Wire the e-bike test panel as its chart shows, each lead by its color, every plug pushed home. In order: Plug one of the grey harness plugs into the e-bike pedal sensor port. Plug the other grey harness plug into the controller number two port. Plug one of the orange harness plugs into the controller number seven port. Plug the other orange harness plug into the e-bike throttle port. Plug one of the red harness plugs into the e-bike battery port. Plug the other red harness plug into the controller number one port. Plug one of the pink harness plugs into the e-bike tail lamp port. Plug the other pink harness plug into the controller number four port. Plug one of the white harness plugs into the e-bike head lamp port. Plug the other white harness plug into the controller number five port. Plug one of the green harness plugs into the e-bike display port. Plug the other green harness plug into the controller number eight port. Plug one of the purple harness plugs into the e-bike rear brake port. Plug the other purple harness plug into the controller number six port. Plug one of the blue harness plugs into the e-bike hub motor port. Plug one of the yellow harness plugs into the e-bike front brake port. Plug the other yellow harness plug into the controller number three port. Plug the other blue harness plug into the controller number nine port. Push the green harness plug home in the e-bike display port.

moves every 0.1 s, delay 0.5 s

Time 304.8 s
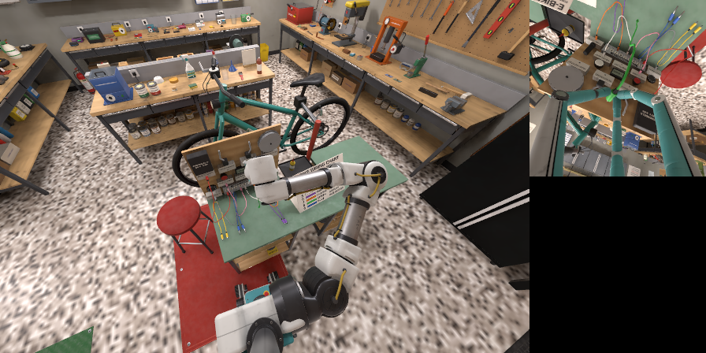C553 R483656373481579558405500469005t500480698i504501700m496501700e582623346

hold
hold
hold
hold
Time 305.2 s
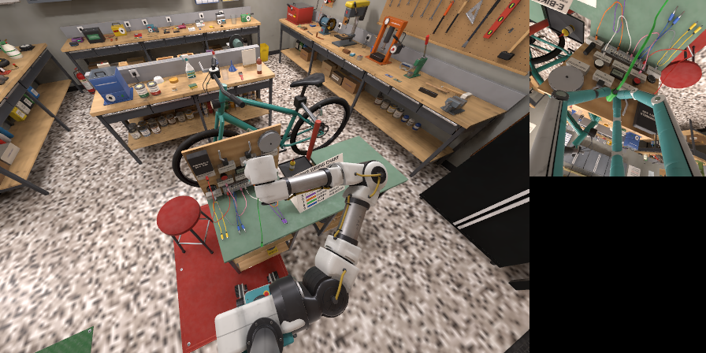C553 R483656373481579558405500469005t500480698i504501700m496501700e582623346

hold
hold
hold
hold
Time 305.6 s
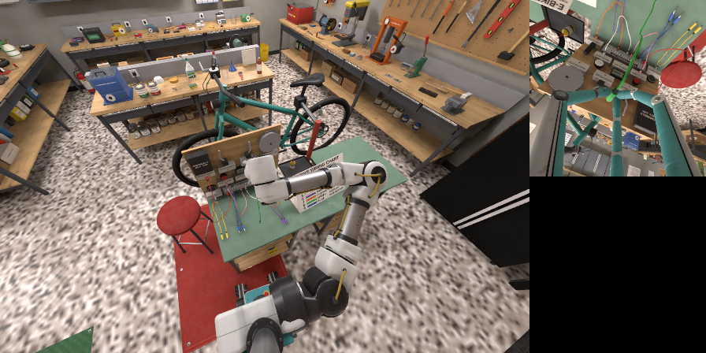C553 R483656373481579558405500469005t500480698i504501700m496501700e582623346

hold
hold
hold
hold
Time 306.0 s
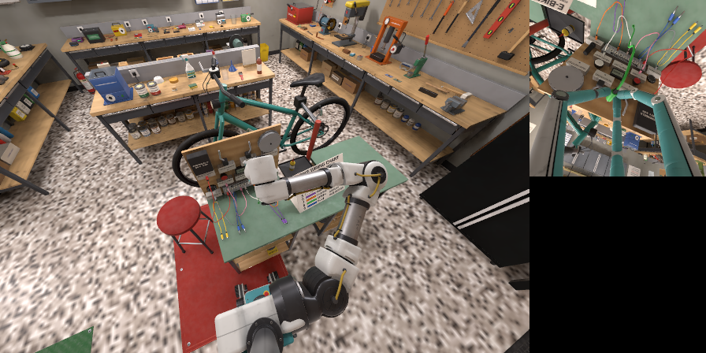C553 R483656373481579558405500469005t500480698i504501700m496501700e582623346

hold
hold
hold
hold
